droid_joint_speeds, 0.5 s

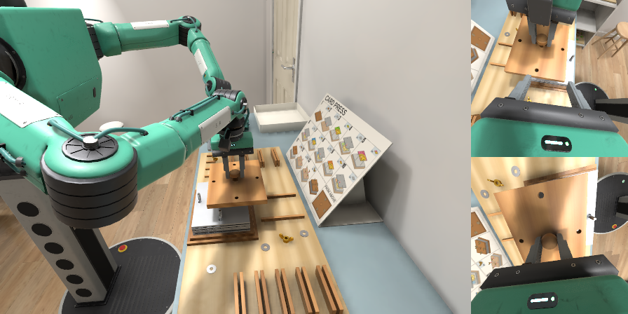R joints 71 35 -85 100 73 -87 -25, 572 -140 953, 0 0 -100, -100 1 0, 31. L joints 91 31 -118 104 -66 23 -40, 538 -13 978, 0 -69 -72, -100 0 0, 75. Torso joints 739. Base. Camera 575 -731 1360, 0 86 -51, 100 -5 -7

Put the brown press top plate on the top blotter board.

[-0.04, 0.13, -0.04, 0.26, -0.06, 0.02, 0.13, 0.81, 0.00, 0.00, 0.00, 0.00, 0.00, 0.00, 0.00, 0.31, -0.001, 0.000, 0.000, 0.000]
